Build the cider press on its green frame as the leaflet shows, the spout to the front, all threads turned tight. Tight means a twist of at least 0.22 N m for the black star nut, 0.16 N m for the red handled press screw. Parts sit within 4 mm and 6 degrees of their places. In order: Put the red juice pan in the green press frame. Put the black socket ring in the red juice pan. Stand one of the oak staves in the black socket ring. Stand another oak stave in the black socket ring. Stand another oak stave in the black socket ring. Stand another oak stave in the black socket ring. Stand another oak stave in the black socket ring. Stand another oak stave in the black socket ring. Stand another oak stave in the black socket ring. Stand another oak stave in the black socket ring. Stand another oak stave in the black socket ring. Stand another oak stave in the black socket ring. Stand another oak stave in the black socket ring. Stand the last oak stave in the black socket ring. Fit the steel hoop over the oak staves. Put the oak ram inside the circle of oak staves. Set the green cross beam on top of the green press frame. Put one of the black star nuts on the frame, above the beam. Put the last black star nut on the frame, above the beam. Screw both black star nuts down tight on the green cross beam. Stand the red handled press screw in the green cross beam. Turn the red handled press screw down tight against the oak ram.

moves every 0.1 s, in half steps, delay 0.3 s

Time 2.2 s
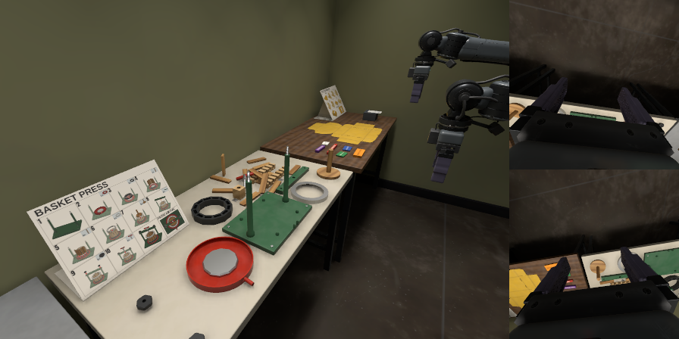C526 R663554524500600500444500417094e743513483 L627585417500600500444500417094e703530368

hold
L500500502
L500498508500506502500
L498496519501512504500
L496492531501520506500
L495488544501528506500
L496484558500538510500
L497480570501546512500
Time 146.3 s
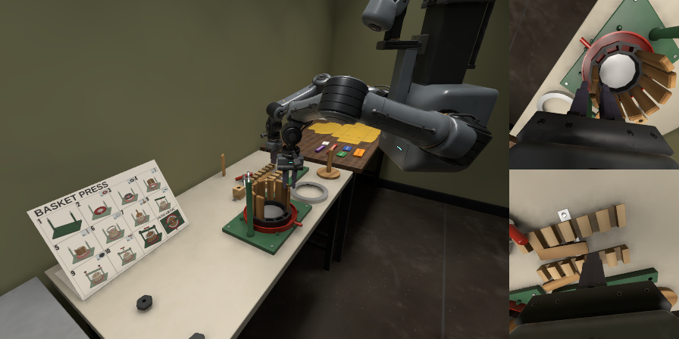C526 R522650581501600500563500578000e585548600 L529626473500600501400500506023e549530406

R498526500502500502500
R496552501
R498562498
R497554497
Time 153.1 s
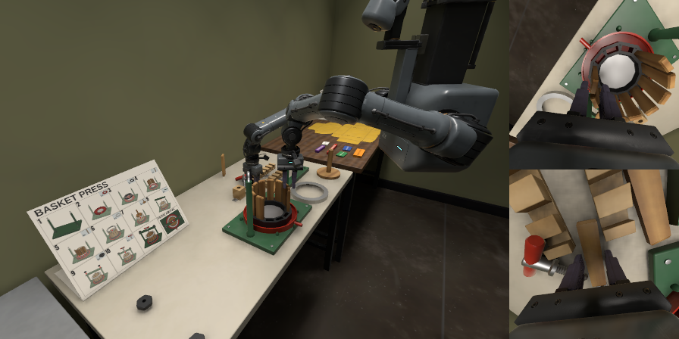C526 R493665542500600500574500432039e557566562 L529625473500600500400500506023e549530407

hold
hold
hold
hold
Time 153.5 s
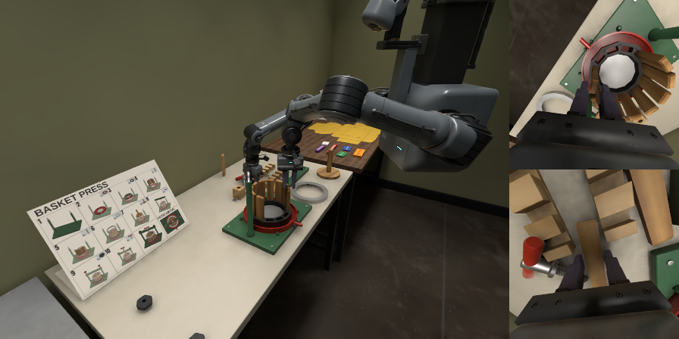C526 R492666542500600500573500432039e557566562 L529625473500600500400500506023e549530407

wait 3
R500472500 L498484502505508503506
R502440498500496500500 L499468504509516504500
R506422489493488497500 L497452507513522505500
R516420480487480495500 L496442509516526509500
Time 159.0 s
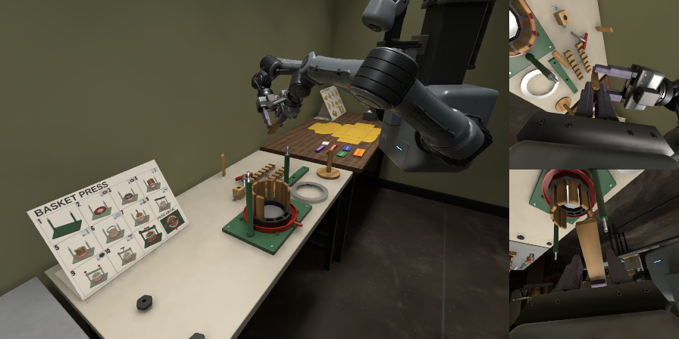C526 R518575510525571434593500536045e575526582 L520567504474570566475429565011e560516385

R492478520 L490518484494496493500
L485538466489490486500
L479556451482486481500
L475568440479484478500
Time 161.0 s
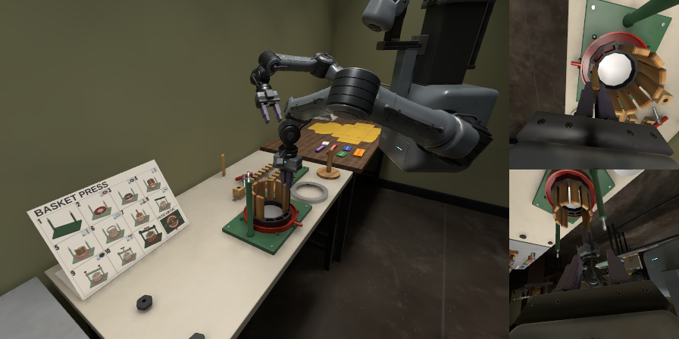C526 R517570514525571434593500536045e576522580 L526622464500600500417499556010e552525399

L500512500
L500524500502500500500
L500528500
L500528500
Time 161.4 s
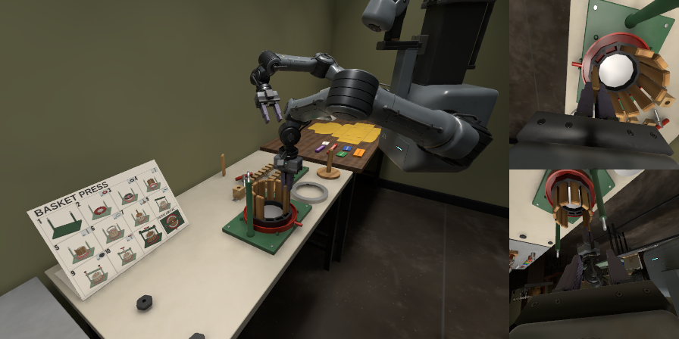C526 R517570514525571434593500536045e576522580 L526623464500600500417500556010e551526400

L500532500
L500532500
L500520500
hold
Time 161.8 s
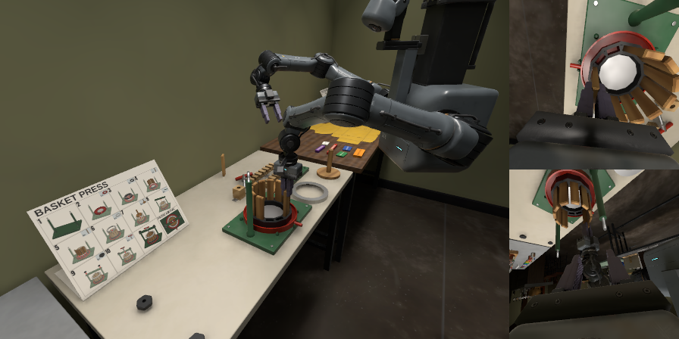C526 R517570514525571434593500536045e576522580 L526629464500600501417500556010e550530400

hold
R501518506503496505530 L500502500500500500513
R503540514507490513500 L500500500
R505564523512486518500e509502512 L500488500
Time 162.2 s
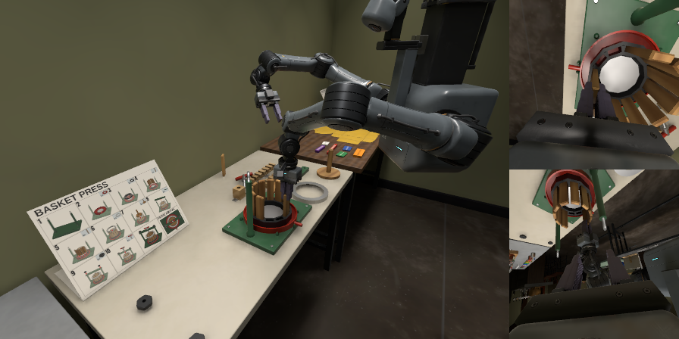C526 R517570514525571434593500536045e576522580 L526633464500600501417500555010e549532400

R504580530517482521500e509502514 L500472498e507478494
R505586532520480524500e507506513 L500464498e509474494
R505590532520478524500e504510511 L500468500e507480496
R507590533519476523500e502510510 L500482502e505488497
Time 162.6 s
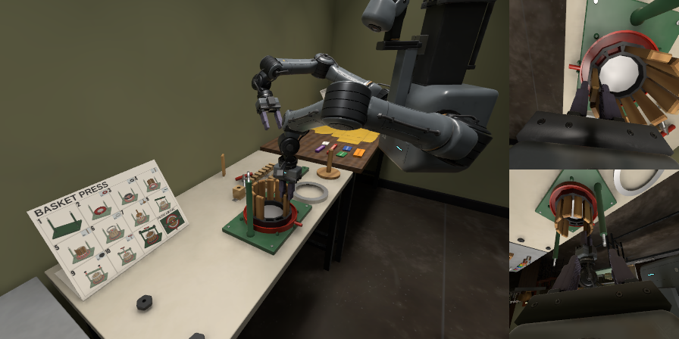C526 R517581518523578441590507544061e577523582 L526631464500600501417500555023e549532400

R505590534521476522500e499510506 L500494500
R505590534521476520500e497510503
R505590534521476520500e495514503
R505588534522476518500e491528506
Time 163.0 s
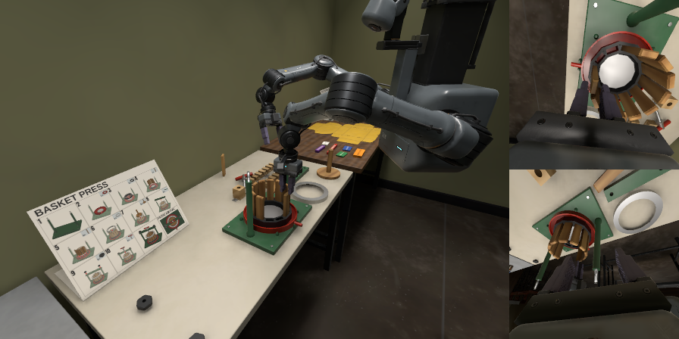C526 R519601525517589457578514561075e578525584 L526625464500600501417500555023e551527399

R505588534522474518500e486534503
R507588533522474516500e486540503
R505588534524474515500e485536499
R505588534525474513500e483540497
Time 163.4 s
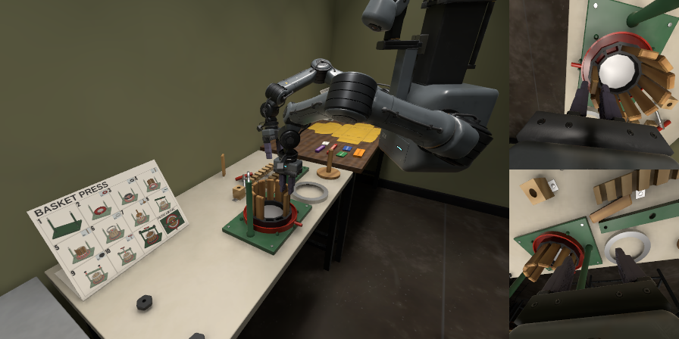C526 R520621532510596475563513576075e576529585 L526626464500600501417500555023e551527399

R505586532523474511500e480546494
R505580522516482509500
R503568514509490506500
R502538508
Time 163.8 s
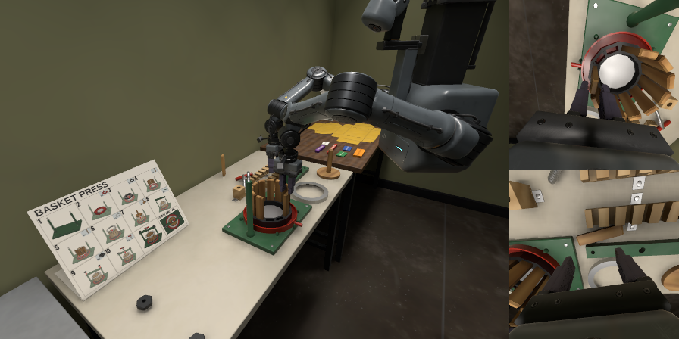C526 R521640540503600493545504589075e573537585 L526625464500600501417500555023e551527399

R500512502502498502500
R498500500
hold
R500504498
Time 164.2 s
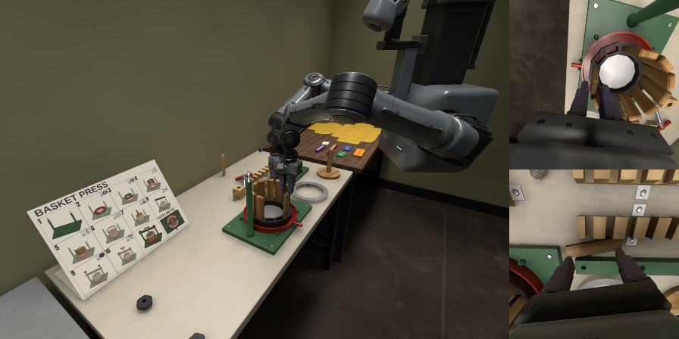C526 R522652542500600500538500592075e570545584 L526625464500600501417500555023e551527399

R499522496
R497542495500500498500
R497544497
R498538498e497536503 L500500500
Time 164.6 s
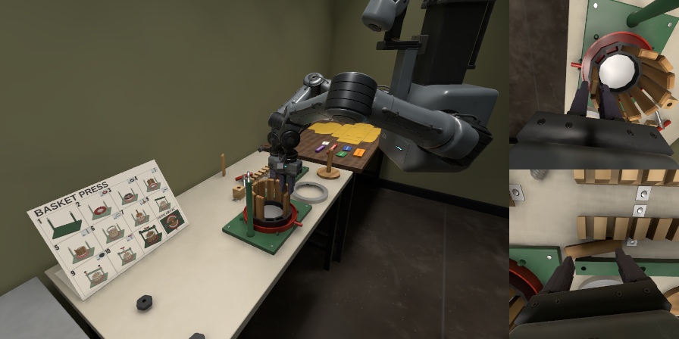C526 R521652542500600500538500593075e570545583 L526625464500600501417500555023e551527399

R500528500
R500520502500502500500
R498508500498508500500
R500506502500514500500
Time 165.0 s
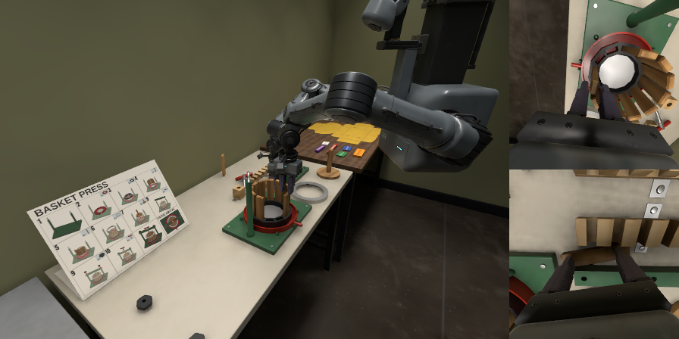C526 R521662541501600500538500593075e567551582 L526625464500600501417500555023e551527399

R502508502500520500500
R504506501500524500500
R504508501500528498500
R500506500500528500500
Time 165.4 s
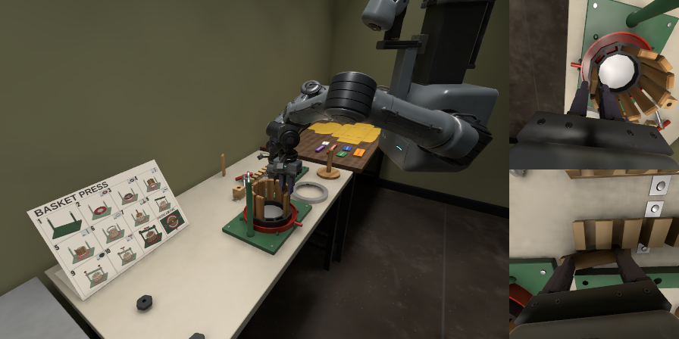C526 R520663541500600500544500590075e567553582 L526625464500600501417500555023e551527399

R500506500500528500500
R502506502500528500500
R502506502498526500500
R500506500498522500500
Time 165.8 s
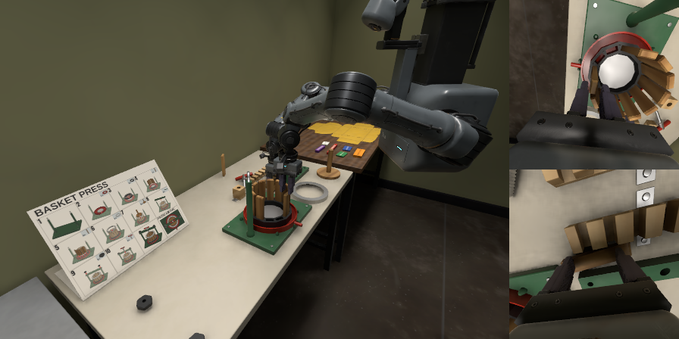C526 R520663542500600500561500579075e568555583 L526625464500600501417500555023e551527399

R494508491500518500500
R488506480500514500500
R483506477498512500500
R479506478498512500500
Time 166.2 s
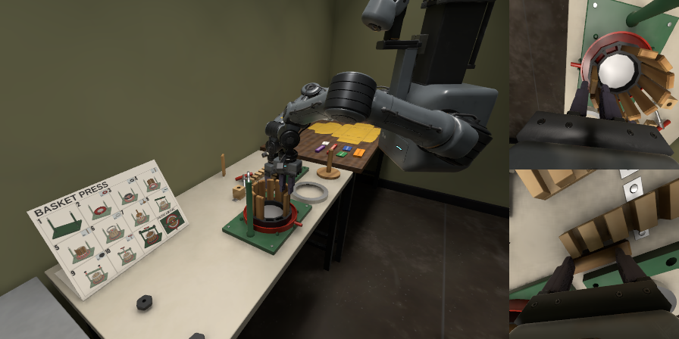C526 R519663542500600500574500568075e568556583 L526625464500600501417500555023e551527399

R476506474500512500500
R476506472500512500500
R472508475498516500500
R471506478498522500500
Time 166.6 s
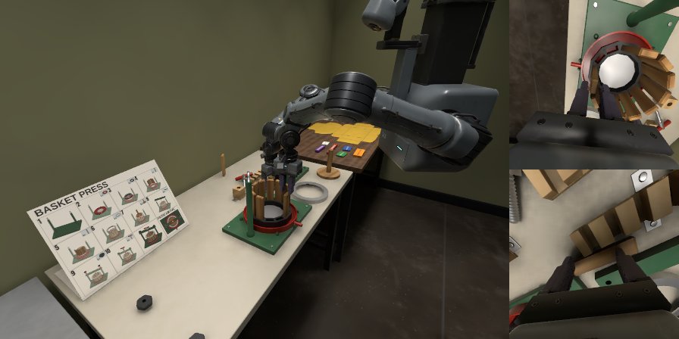C526 R515663538500600500581500559075e565558579 L526626464500600501417500556023e551527400

R466506477498524502500
R464506475498524502500
R469506478498522502500
R476504483498518502500
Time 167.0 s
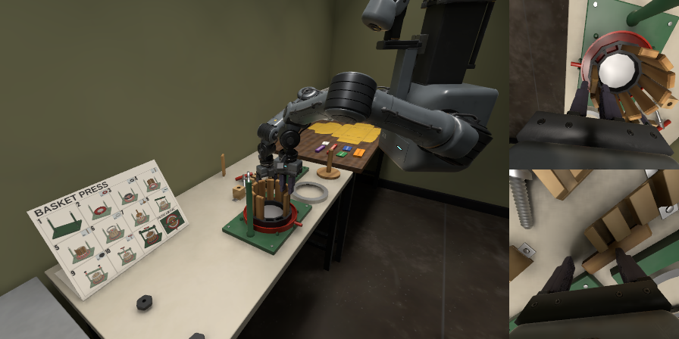C526 R510663534501600500588499547076e562559573 L526626465500600501417500556023e551527400

R485490489498510502500
R492476493e502480502
R498466498e503466505
R498468502e502472508
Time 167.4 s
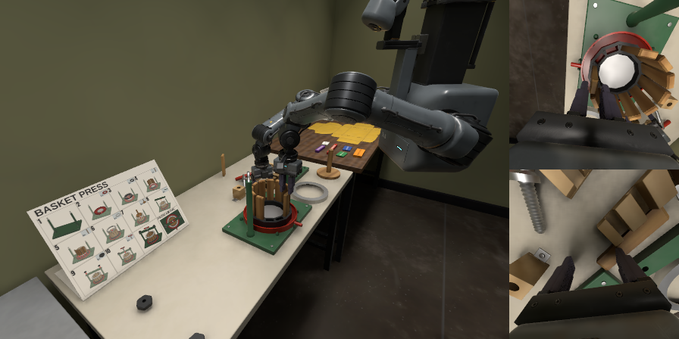C526 R504663531502600500594498534075e559562567 L526626464500600501417500555023e551527400

R500480500e501486506
Re500496502
hold
hold
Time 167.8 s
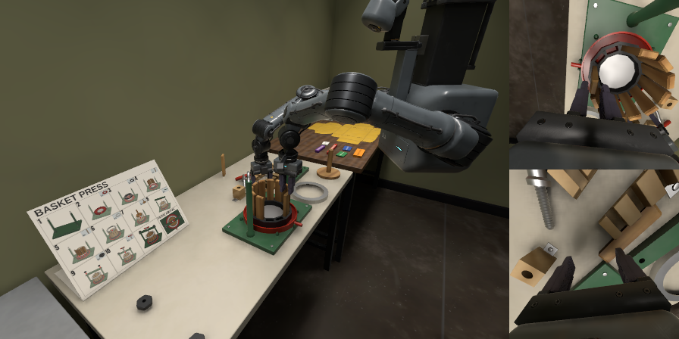C526 R503657530500600500594500533075e559557567 L526625464500600501417500555023e551527399

R500498502498494500463
R500498502498486502500
R502498502498480502500
R504496499498474502500
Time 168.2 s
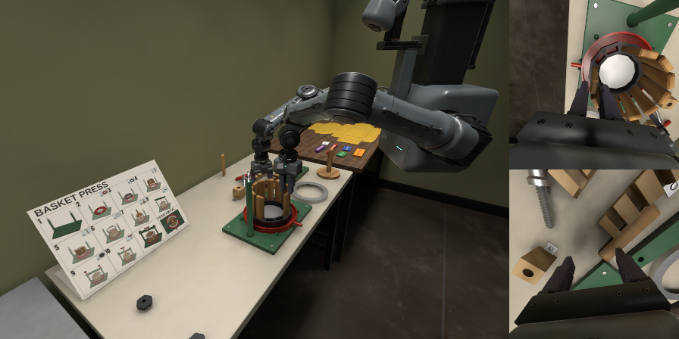C526 R504656530500600500594500534075e559556567 L526625464500600501417500555023e551527399

R504494501497468503500
R504494501497464503500
R504494501497462503500
R504494501497462503500
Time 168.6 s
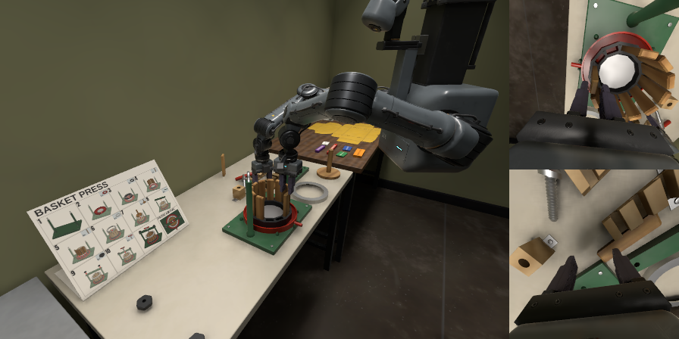C526 R504655530499600498587502550058e560555569 L526625464500600501417500555023e551527399

R504494501497464505500
R504494501499464504500e506482509
R504494501499462504500
R504494499497462505500
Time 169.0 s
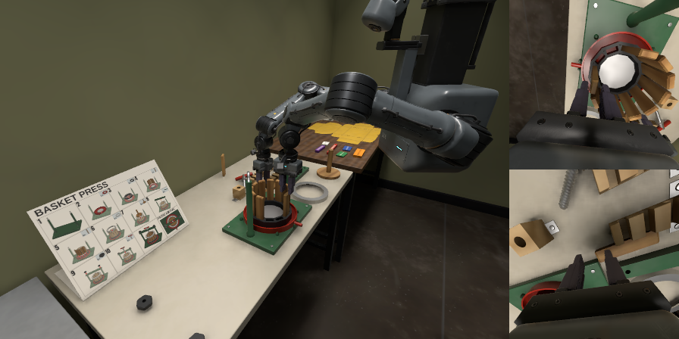C526 R505654530497600495569506572038e561553572 L526625464500600501417500555023e551527399

R504496501497464505500
R506494501499464504500
R504494501499464504500
R504494501497464507500
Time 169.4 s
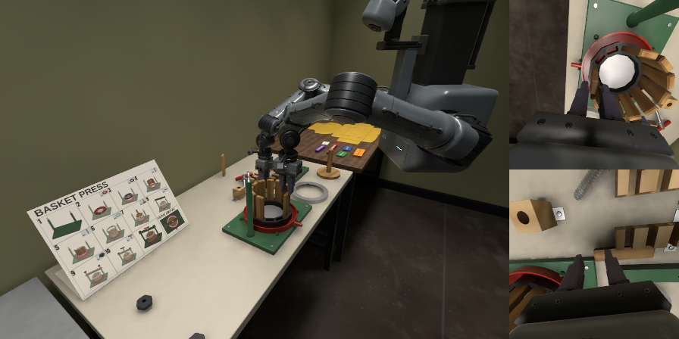C526 R506653530496600492546509589038e563550574 L526625464500600501417500555023e551527399

R504494501497462507500
R506494501499462506500
R504494499499464506500
R504494499499464506500e510502516
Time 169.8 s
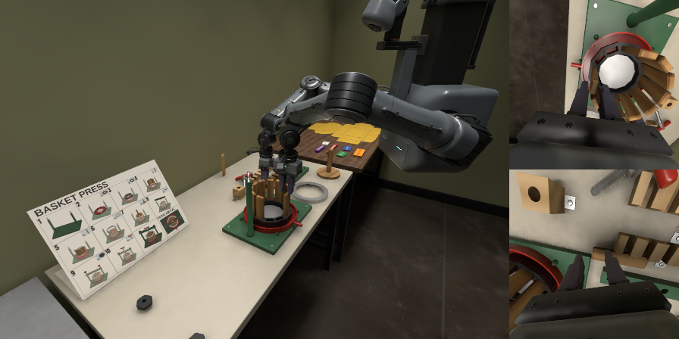C526 R507652531494599489519512598038e565547576 L526625464500600501417500555023e551527399

R504494501499464506500
R505494503499464506500
R504494501500462508500
R506494501500464508500
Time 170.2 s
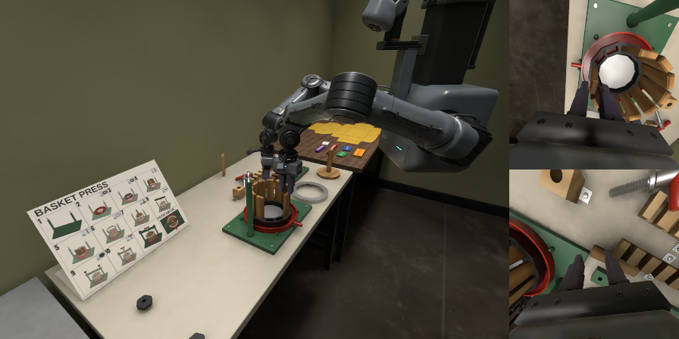C526 R508650531492599487490512599038e566546579 L526625464500600501417500555023e551527399

R504494501500464508500e512504520
R504494501500464508500
R504494501500464508500
R504494499500464508500
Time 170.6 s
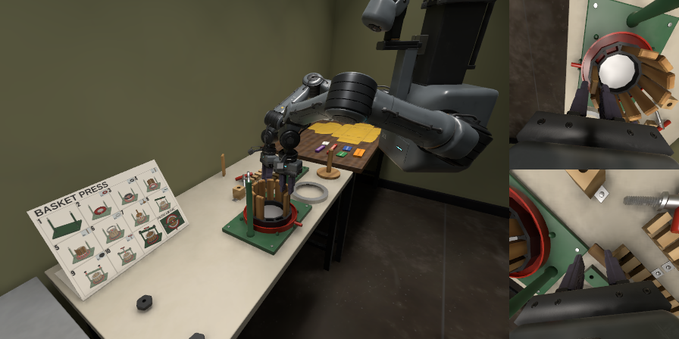C526 R509649531490598484462511592038e568545581 L526625464500600501417500555023e551527399

R504496501500464510500
R504496501500464510500
R504498501502464510500
R504502499502464510500e509510514
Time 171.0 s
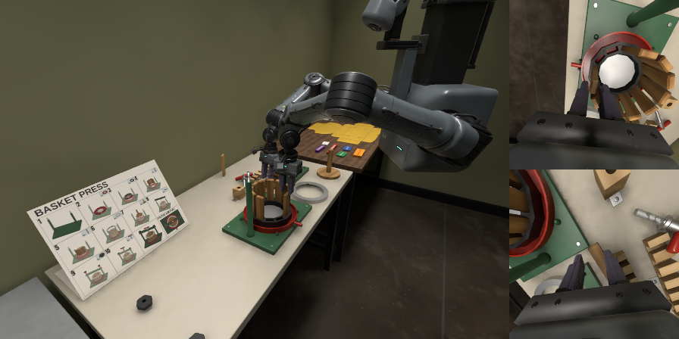C526 R510648531489598481437508577038e570544584 L526625464500600501417500555023e551527399

R504514499501472506500
R505526503501482504500
R502518500
R500506500500498502500
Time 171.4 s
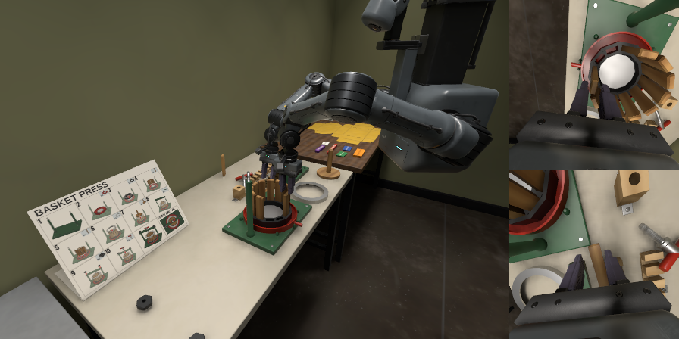C526 R511648531487597479418502558038e572544586 L526626464500600501417500555023e551527399

hold
hold
R500518500
R500536500498500500500
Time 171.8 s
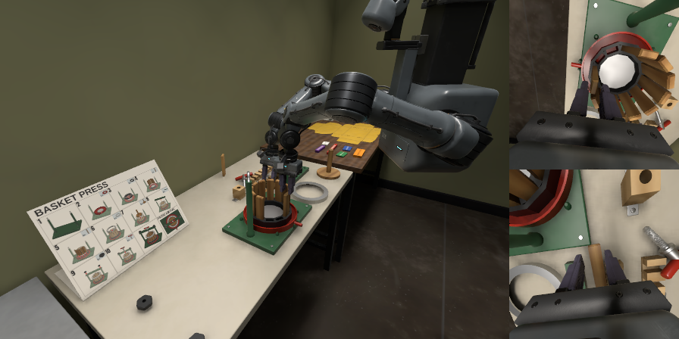C526 R511651531486597479415500553038e572547587 L526625464500600501417500555023e551527399

R500544500
R500544500
R500544500
R500540500
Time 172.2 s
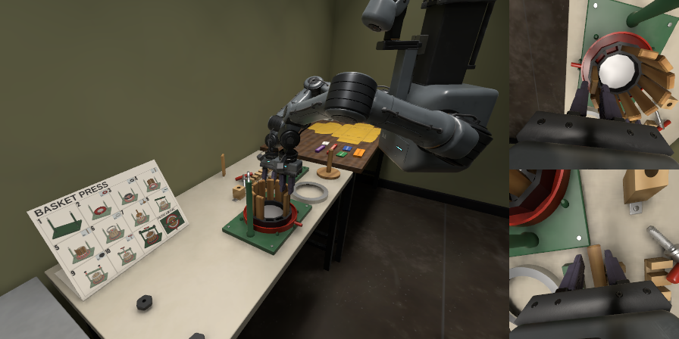C526 R511656531487597478415500553038e571549587 L526625464500600501417500555023e551527399

R500522500
hold
R498500500500500500461
hold
